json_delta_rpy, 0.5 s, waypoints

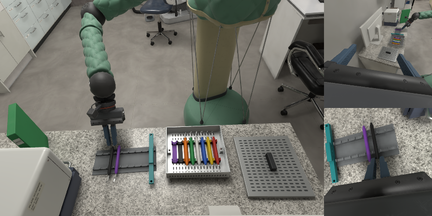R 513 -756 34, 55 -14 -83, -25 -97 0, 11. L 810 67 444, 10 -92 -37, -95 2 -31, 110. Base. Camera 955 -644 643, -65 13 -75, 28 96 -8

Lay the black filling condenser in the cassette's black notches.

{"right": {"position": {"x": 3.5, "y": -0.8, "z": -4.6}, "rotation": {"roll": 0.0, "pitch": -0.1, "yaw": 0.0}, "grip": 0.00}, "left": {"position": {"x": -0.6, "y": 0.3, "z": 0.4}}}
